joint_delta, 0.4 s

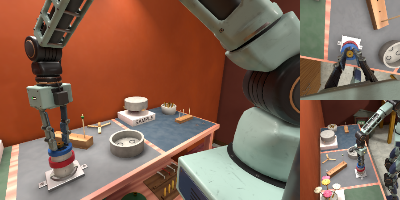R joints -62 42 -16 86 14 54 -6, 382 436 139, -1 0 -100, 73 -68 -1, 31. Torso joints 417. Base. Camera -116 304 389, 91 -33 -26, -34 -94 1

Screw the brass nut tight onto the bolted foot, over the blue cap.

R579492614497411494051500 B500500500
